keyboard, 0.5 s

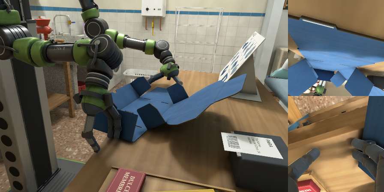R -98 323 485, 15 99 -8, 46 0 89, 55, tips 0 -37 145, 12 35 147, -12 36 147. L 98 337 906, -27 72 -64, 94 7 -33, 126, tips 0 95 132, 12 -93 134, -12 -93 134. Base. Camera 1206, 1 37 93, 100 -3 0

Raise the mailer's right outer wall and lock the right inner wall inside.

R> d34 w35 q9 L> a35 w75
